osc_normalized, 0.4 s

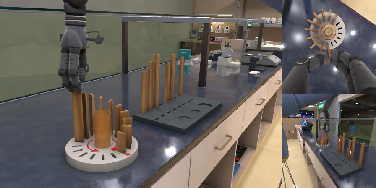R 770 279 222, -1 6 -100, -28 96 6, 2, tips 0 -12 175, 15 13 177, -15 12 177. Base. Camera 222 863 423, 46 -84 -28, -87 -49 2

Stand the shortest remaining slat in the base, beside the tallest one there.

[-0.003, 0.002, -0.040, 0.000, 0.000, 0.000, 1.00, 0.000, 0.000, 0.000, 0.000, 0.000, 0.000, 0.000, 0.000, 0.000, 0.000, 0.000, 0.000]
